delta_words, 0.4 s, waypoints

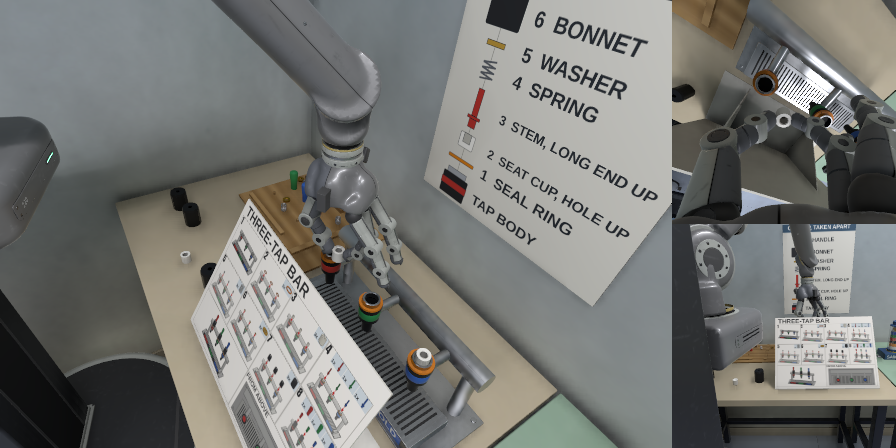R 33 474 497, 4 100 -2, 89 -4 -46, 17, tips 0 -22 175, 30 95 176, 0 19 177, -30 96 176. Camera 703, 4 65 76, 100 -6 0

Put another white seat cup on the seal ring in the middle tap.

R right 53 down 6 near 59 ccw 1 close 15t500506498i500500500m500490496r500500500
